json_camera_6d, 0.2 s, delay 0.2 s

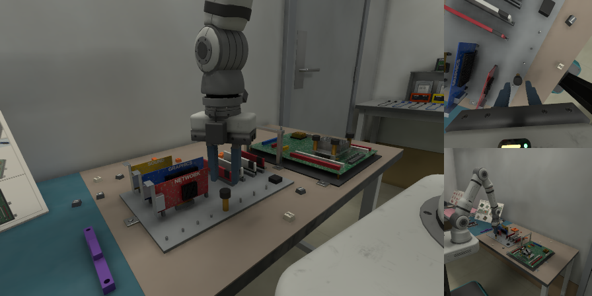R 6 54 439, 3 95 32, 93 8 -35, 32. Base. Camera 268, -3 -95 -32
{"arm": {"position": [0.006, 0.054, 0.439], "rotation": [0.354, -0.309, 0.883, 0.935, 0.083, -0.346], "gripper": 0.032}, "base": [0.000, 0.000, 0.000]}

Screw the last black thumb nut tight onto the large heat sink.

{"arm": {"position": [0.006, 0.071, 0.445], "rotation": [0.355, -0.309, 0.882, 0.934, 0.083, -0.347], "gripper": 0.032}, "base": [0.000, 0.000, 0.000]}
